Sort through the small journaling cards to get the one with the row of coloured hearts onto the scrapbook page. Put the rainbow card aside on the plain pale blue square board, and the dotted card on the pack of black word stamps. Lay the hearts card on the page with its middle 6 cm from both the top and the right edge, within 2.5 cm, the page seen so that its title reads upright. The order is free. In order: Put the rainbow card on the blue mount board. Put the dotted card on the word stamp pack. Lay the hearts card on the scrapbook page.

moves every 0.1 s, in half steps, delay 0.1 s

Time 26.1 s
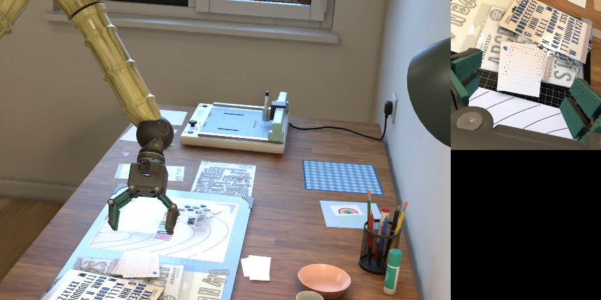C521 R464682588495571430400502508112e396551664

hold
R499514496502498499487
R500526492502498499475
R500530492500498500500
R500526494500498500500
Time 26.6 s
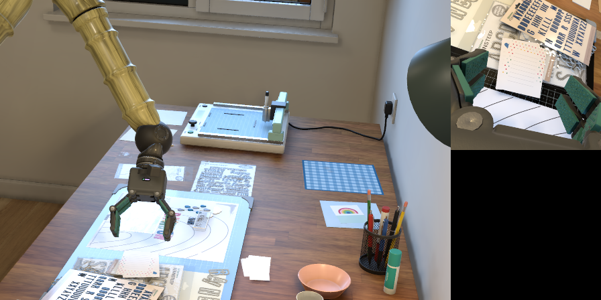C521 R464685587497571430400500505091e398552664

R501520496
R499516498
R500510500
hold
R500500500
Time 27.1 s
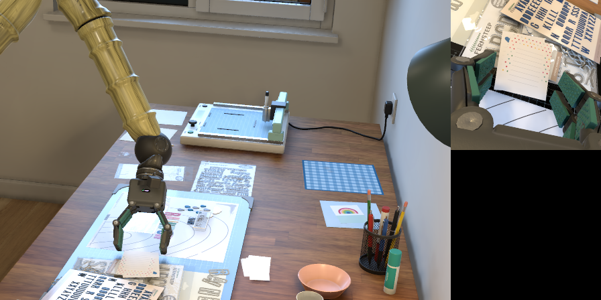C521 R465691586497571430400500504087e402556665

R500500500500498500485
hold
hold
hold
hold
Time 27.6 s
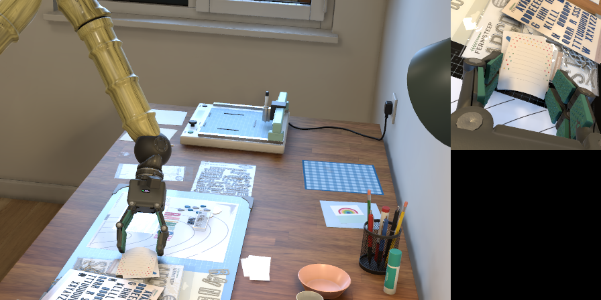C521 R465691586498571430400500503072e401556666

hold
R499476498
R498448492
R496424478
R496414462
R497420441500502500500
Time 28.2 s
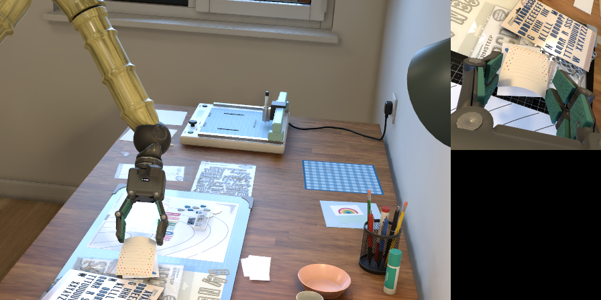C521 R464681584498571430400500503072e397549662

R495428427
R496432431e480462462
R496436447
R497460472
hold
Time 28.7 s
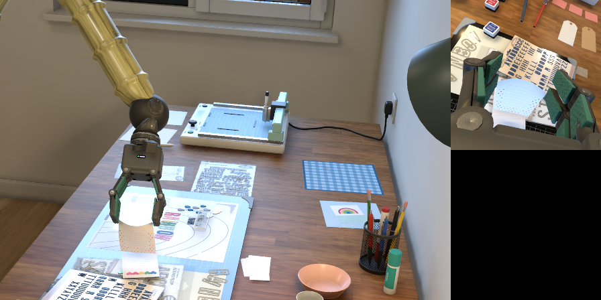C521 R464662568497571430400500504072e390537650

R502500499
R501500502
hold
hold
hold
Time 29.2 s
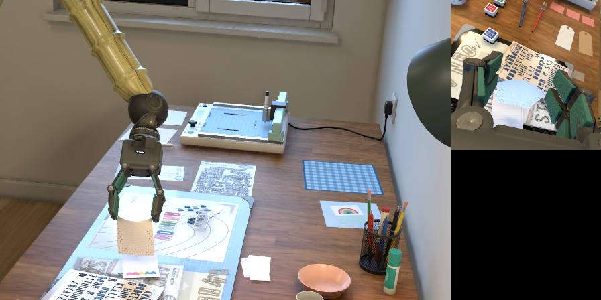C521 R464660566497571430400500504072e389536649

R501500502
hold
hold
hold
hold
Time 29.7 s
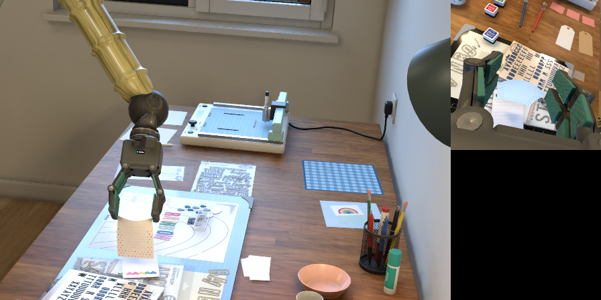C521 R464660567497571429400500504072e389536650

hold
hold
hold
hold
hold
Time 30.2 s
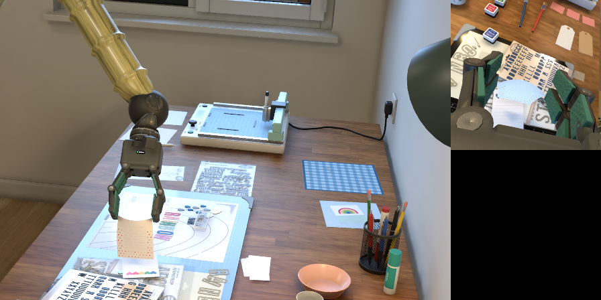C521 R464660567497571429400500504072e389536650

hold
hold
hold
R510496522498490499500
R520492546497480497500
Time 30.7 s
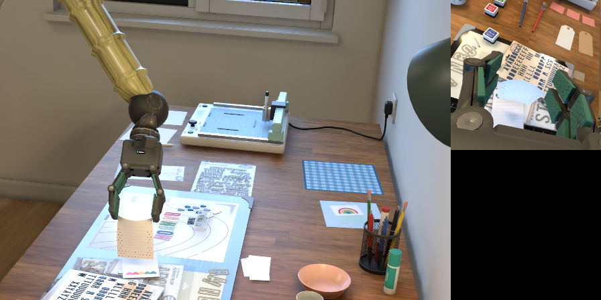C521 R464660567497571429400500504072e389536650

R528490569495472495500e463492518
R536492582493466496500e464480497
R541496584495462495500e469476485
R542498588495460495500e476478481
R540498591496460493500e481482482
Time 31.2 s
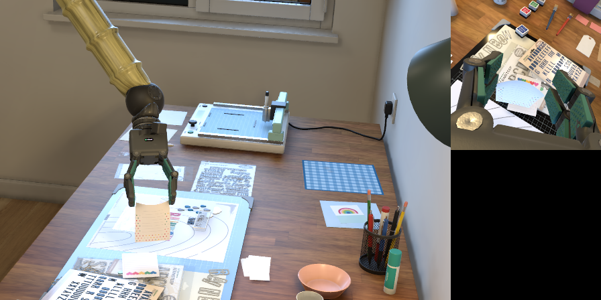C521 R472658585519567428403503477072e381534652

R542500590496462493500e485488490
R543500594498462494500e487494497
R544500596499460496500e493494496
R544500596499460496500e501492489
R544502598499460496500e506496490
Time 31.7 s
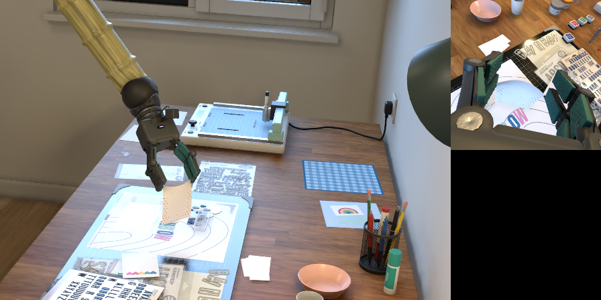C521 R483658611547563438417506444072e377531650

R547504601499460498500e512498489
R546504606500460500500e515500488
R548502605502462499500e513506501
R548504603502462501500e510512514
R547504608501460502500e511514518
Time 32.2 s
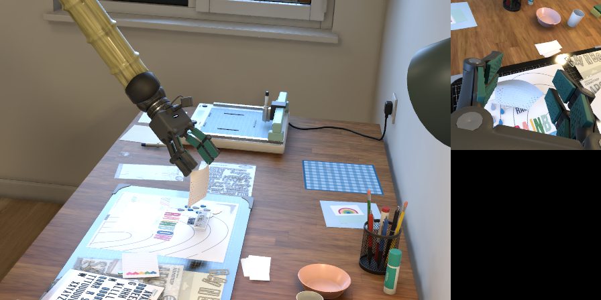C521 R495659638567562458442507418072e381531648

R546506606501462502500
R546506604501462504500
R546508606500462506500
R546506606500464506500e538516496
R546508604500464506500e544518493
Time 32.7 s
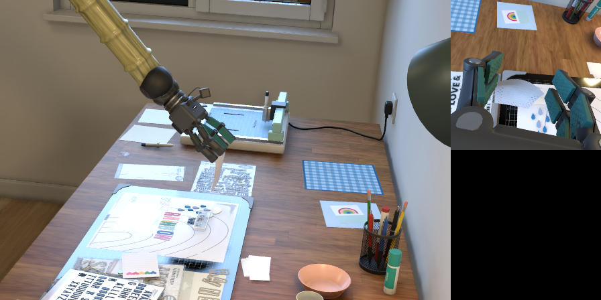C521 R506660667575564483473505404072e386535651

R542510597497466505500e547520490
R538508589497470505500e546522488
R530506569499476504500e541518489
R523504548501482502500e531512492
R512502522500490500500e516508498
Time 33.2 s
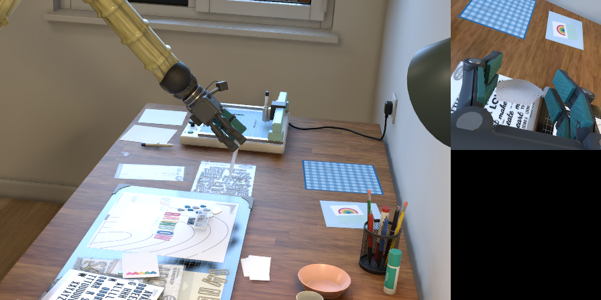C521 R516662692573568502501502400072e399540648

R504502507e504504501
Re498500501
hold
hold
hold
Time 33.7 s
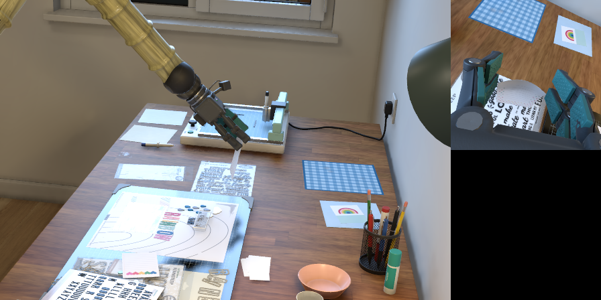C521 R518663695573568505505502400072e401541648

hold
hold
hold
R514504523499494502500
R527510549497486503500
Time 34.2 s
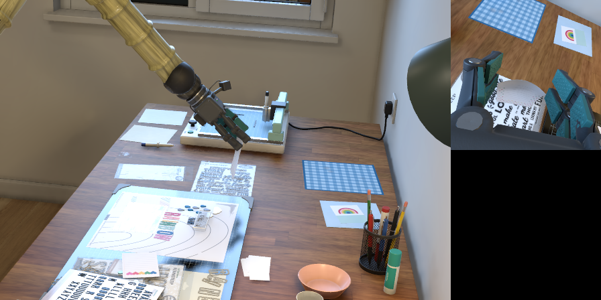C521 R518663695573568505505502400072e401541648

R531518556497484505500
R524518552499486504500
R505518528
R485524506500496500500
R462520498
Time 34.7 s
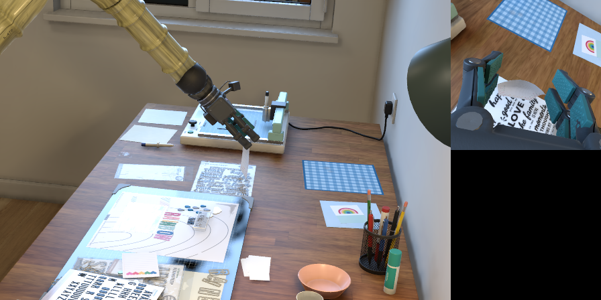C521 R523667707570570511516500401072e411547646

R447516493e445488543
R437514490e437486545
R433518491e459484517
R440530491e496488486
R452544490500500500500e518500483
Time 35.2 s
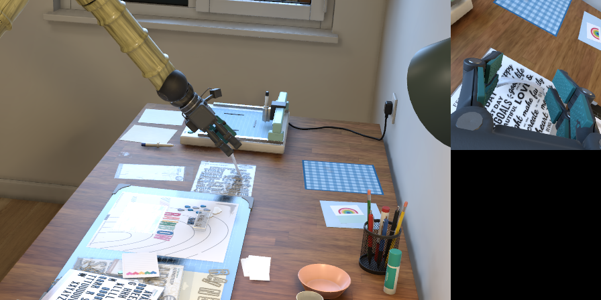C521 R509672705570570512517500401072e398545655

R467560494e529516492
R477568500500500500500e541528498
R489564499
R496552499500500500520
R498530499
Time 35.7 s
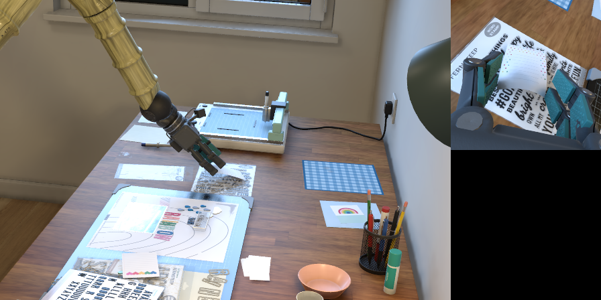C521 R501687703570570512517500401072e407549653

hold
hold
hold
hold
R496478485500506500500
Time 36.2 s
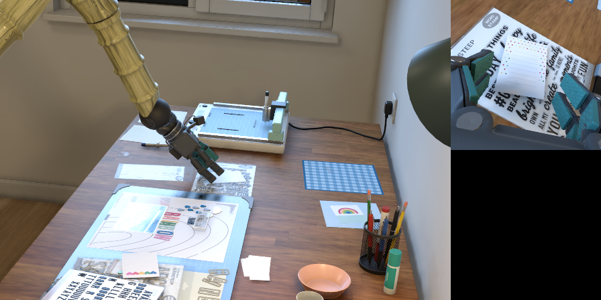C521 R501691703570570512517500401092e409551653

R489458466500514500505
R480454439500524500500
R472464418500532500507e455464495
R472472408500538500500e462468489
R471478404500538500500e470472487
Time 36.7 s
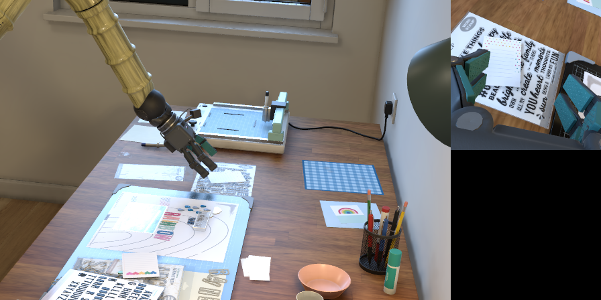C521 R497683691571570501501500400100e400544652

R469484405498538501503e479476485
R469486407498538501505e487480481
R469490407498540501500e492482477
R469492407498540501503e498484476
R469494407498538501500e502486475
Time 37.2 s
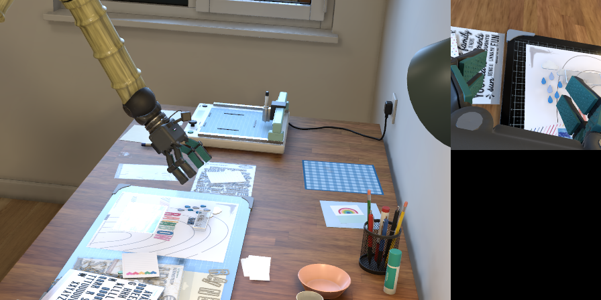C521 R490678666567570476466501406105e394537647

R469496405501538502500
R469496407500538500500
R467498405498540501504
R468498409498540501500
R467500407498538501500e518492464
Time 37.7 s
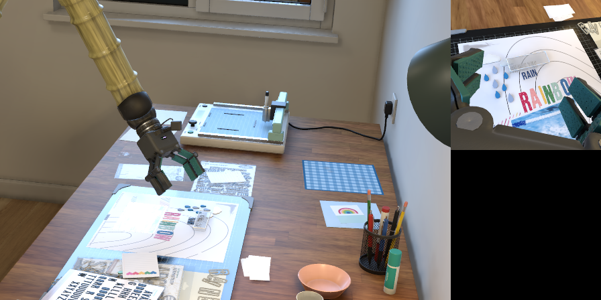C521 R482677641555570455436501423112e395534640

R469500407500538500500e521492461
R467504407501538502500
R467504407499538502500
R467506407498538501500
R469508407498540501500
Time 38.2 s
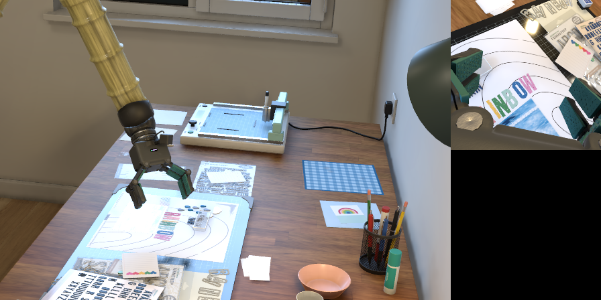C521 R474678616536571439414500449112e399531631

R468510409498538501500e531504459
R469514415500536500500e532506458
R474518424500532500500
R479520443498524501500
R486522464498516501500
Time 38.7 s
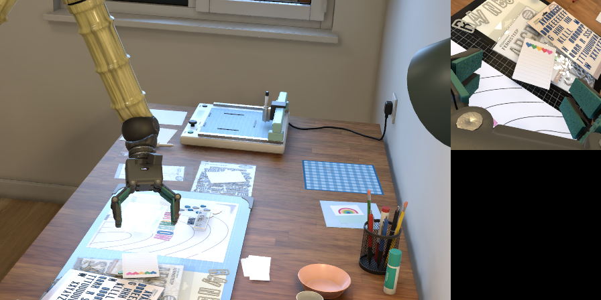C521 R467681592514571431402501481112e406532622

R493514483
hold
hold
hold
R498510494501498502488
